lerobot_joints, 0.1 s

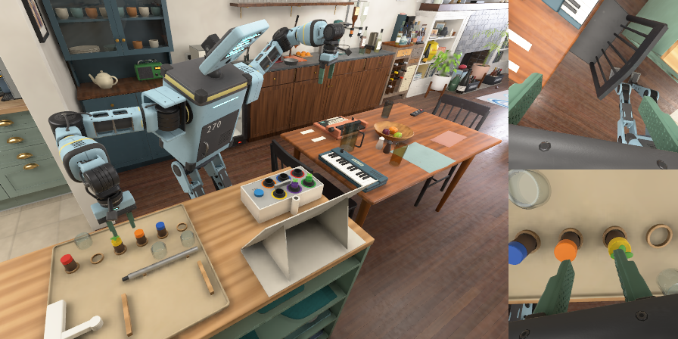R joints 97 117 -85 112 93 -82 9, 223 -620 105, 1 0 -100, -24 -97 0, 46. L joints 3 129 31 87 127 -100 16, 425 440 389, 0 0 -100, 0 -100 0, 110. Torso joints 464. Base. Camera 899 -831 756, -47 66 -58, 81 59 1
{"right_j1.pos": 96.9, "right_j2.pos": 117.1, "right_j3.pos": -85.1, "right_j4.pos": 111.8, "right_j5.pos": 93.1, "right_j6.pos": -82.0, "right_j7.pos": 8.7, "right_grip.pos": 42, "left_j1.pos": 2.6, "left_j2.pos": 128.9, "left_j3.pos": 30.7, "left_j4.pos": 86.7, "left_j5.pos": 127.2, "left_j6.pos": -99.7, "left_j7.pos": 16.3, "left_grip.pos": 100, "t1.pos": 464.2, "forward.pos": 0.0, "left.pos": 0.0, "turn_left.pos": 0.0}

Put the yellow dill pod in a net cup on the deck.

{"right_j1.pos": 97.0, "right_j2.pos": 118.6, "right_j3.pos": -86.2, "right_j4.pos": 107.5, "right_j5.pos": 93.5, "right_j6.pos": -81.4, "right_j7.pos": 3.4, "right_grip.pos": 42, "left_j1.pos": 2.4, "left_j2.pos": 128.9, "left_j3.pos": 30.7, "left_j4.pos": 86.7, "left_j5.pos": 127.2, "left_j6.pos": -99.7, "left_j7.pos": 16.2, "left_grip.pos": 100, "t1.pos": 464.4, "forward.pos": -0.1, "left.pos": -0.2, "turn_left.pos": 0.0}
